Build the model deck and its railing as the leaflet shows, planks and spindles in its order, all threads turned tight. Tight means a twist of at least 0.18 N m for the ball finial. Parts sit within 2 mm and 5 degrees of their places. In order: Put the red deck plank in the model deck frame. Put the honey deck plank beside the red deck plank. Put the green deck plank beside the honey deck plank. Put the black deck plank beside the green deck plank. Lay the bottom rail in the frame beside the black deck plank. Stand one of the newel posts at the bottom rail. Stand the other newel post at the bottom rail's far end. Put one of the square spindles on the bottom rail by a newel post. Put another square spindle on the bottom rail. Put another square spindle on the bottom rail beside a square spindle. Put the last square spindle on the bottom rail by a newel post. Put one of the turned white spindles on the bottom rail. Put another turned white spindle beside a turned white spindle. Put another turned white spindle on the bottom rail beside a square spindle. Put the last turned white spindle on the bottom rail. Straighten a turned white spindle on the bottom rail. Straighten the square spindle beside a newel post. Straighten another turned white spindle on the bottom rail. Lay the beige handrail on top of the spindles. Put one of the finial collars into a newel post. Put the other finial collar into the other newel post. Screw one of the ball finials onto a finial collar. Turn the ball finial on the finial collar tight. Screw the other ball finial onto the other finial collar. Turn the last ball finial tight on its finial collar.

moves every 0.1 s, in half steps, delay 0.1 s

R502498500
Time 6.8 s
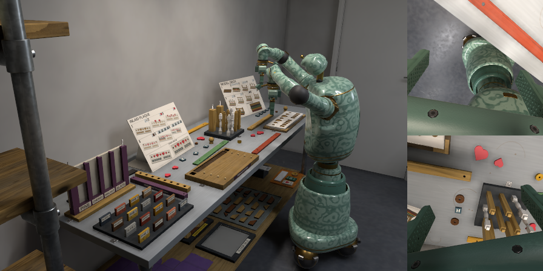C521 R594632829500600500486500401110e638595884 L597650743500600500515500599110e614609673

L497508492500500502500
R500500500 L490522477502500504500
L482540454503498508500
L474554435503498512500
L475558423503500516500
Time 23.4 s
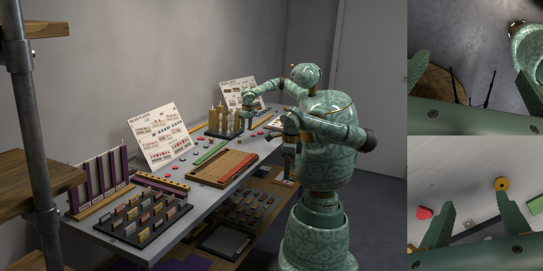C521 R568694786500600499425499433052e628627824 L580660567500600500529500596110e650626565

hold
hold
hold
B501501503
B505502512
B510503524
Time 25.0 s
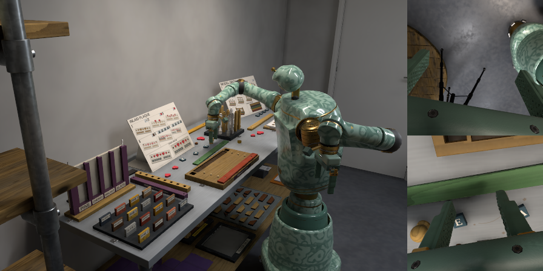C521 R512695739501600500459500409052e554628796 L608660540500600500490500600110e674626566

B515505536
B510503524
B505501511
hold
hold
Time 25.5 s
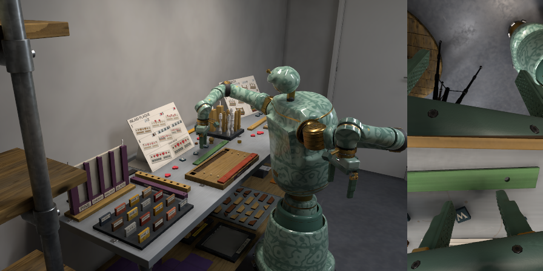C521 R499695720501600500470500405052e534628782 L619660534500600500478500598110e681626568

hold
hold
R500498500
L500504500e501472514
Re500506502 L500510500e500452528
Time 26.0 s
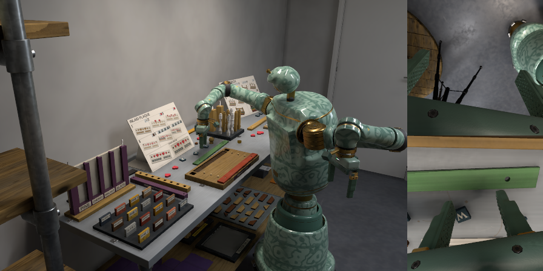C521 R500695720501600500470500405052e534628783 L619660534500600500479500598110e681626567

R502498500e500512504 L500516500e495454532
Re499516506 L500522500e491466533
R500496500e497518506 L502528500e487476533
Re497522506 L500532500e483486533
Re495524506 L500534500e481494528
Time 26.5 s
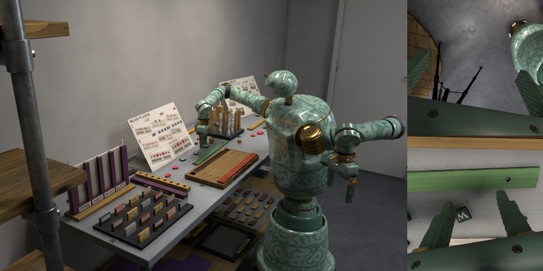C521 R500695721500600500470500405052e534631784 L618666534500600501479499598110e678616575

Re496526504 L502538500e484512523
Re496526504 L502538500e491538513
Re494528503 L502538500e496560504
Re494528503 L502538500e498566500
Re494526501 L500536502e498564500
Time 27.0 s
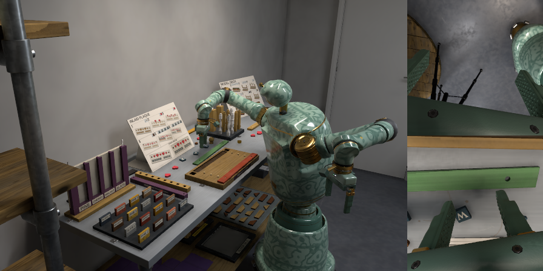C521 R500695721500600500470500405052e533638785 L618676534500600500479499598110e675623580

R500500500e494524501 L502534502e498560498
Re494520499 L502528500e498552498
R500500500e494516499 L502522500e498542498
R500502500e496512500 L502518500e498532498
R500502500e498506500 L502510502e500520498
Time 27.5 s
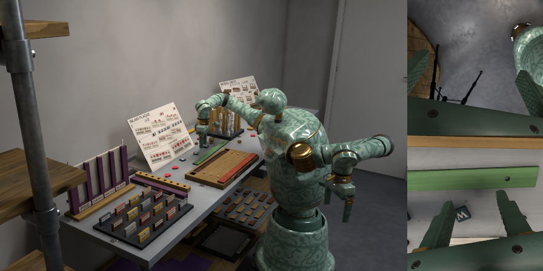C521 R500695721500600500470500405052e531645785 L618685534499600500479500598110e675638580

hold
L502500500
hold
hold
hold
R501486488501516494500
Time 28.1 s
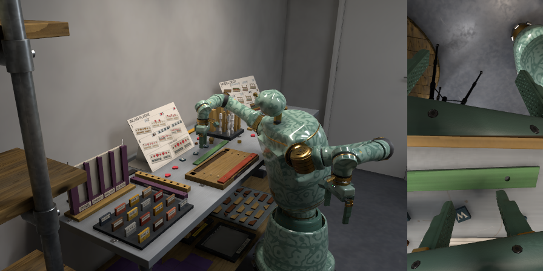C521 R500695721501600500470500405052e531645785 L619686534500600500479500598110e675640580

R502468472501532486500
R504452456504550478500
R505442448506566474500
R503438448510572473500
R502440450515572471500
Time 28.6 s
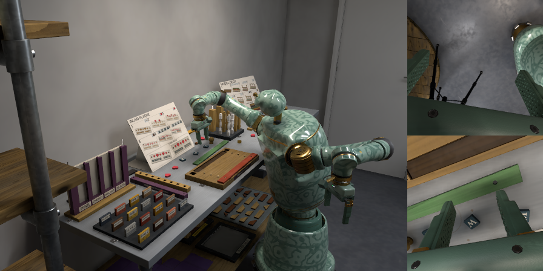C521 R500684711518598500433512426052e525640776 L619686534500600500479500598110e675640580

R502440454518572474500
R502442460520572476500
R501444466524572476500
R500448472528572476500
R498454480530570481500
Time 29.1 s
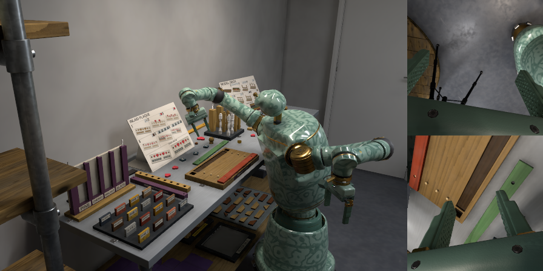C521 R501667699541591499409541490052e520632759 L619686534500600500479500598110e675640580

R497456488532570483500
R496462500532568483500
R493466509533568485500
R492474521535568489500
R491482535535568491500
